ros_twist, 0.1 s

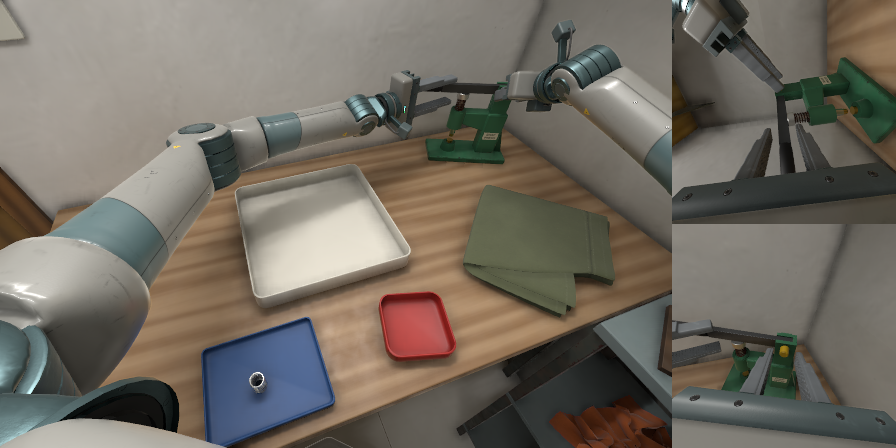R 967 -76 193, 81 26 -52, 30 -95 0, 40. L 947 67 190, 78 -62 0, 0 0 -100, 44. Base. Head 22 47. Camera 131 30 537, 63 26 -73, 38 -93 0

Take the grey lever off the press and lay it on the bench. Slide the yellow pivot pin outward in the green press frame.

right_twist: {linear: {x: 0.008, y: 0.004, z: -0.008}, angular: {x: 0.00, y: 0.00, z: 0.00}}
right_gripper: {position: 0.040}
left_twist: {linear: {x: 0.007, y: -0.008, z: 0.009}, angular: {x: -0.01, y: -0.02, z: -0.03}}
left_gripper: {position: 0.044}
cmd_vel: {linear: {x: 0.000, y: 0.000}, angular: {z: 0.00}}
head: {pan: 0.00, tilt: 0.00}
